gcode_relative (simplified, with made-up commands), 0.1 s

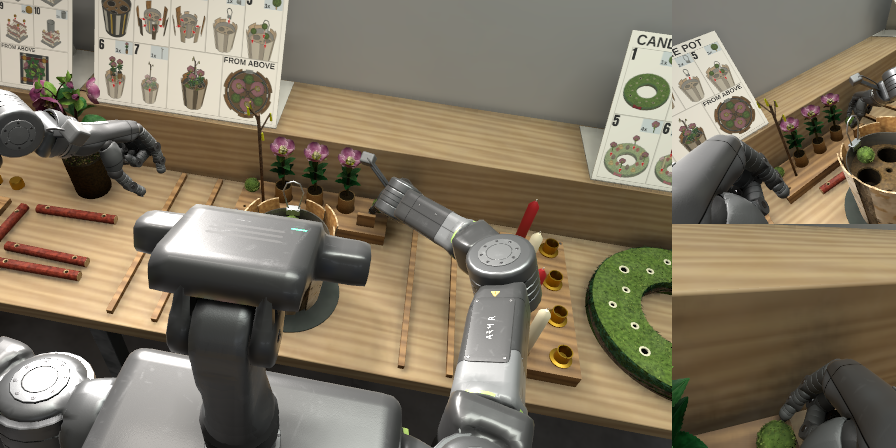R 722 -85 908, 29 41 -87, 82 -57 0, 25, tips 15 19 124, 15 75 125, 6 43 74, -10 40 66, -21 39 59. L 419 289 1177, 4 -39 -92, -95 28 -16, 22, tips 15 -21 124, 15 -73 126, 6 -43 74, -10 -40 66, -21 -39 60. Base. Camera -194 -88 1796, 68 8 -73, 17 -98 6

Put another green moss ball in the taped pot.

T1 G91 G1 X0.0 Y0.0 Z0.0 A0.0 B0.0 C0.0 S24.2
T1 M100 (thumb) -0.1 3.1 0.0
T1 M100 (index) 0.0 -2.5 0.0
T2 G91 G1 X0.0 Y0.0 Z0.0 A0.0 B0.0 C0.0 S21.3
